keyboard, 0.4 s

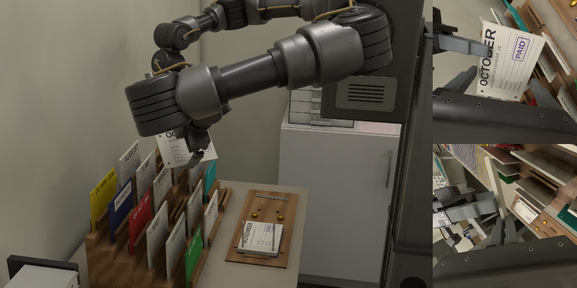R -68 528 1390, 32 68 -66, -30 73 61, 5. L -85 550 1328, -29 73 62, 32 68 -66, 110. Base. Camera 830, 0 38 92, 100 0 0

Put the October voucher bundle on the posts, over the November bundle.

R> x5 L> a3 f7 w6
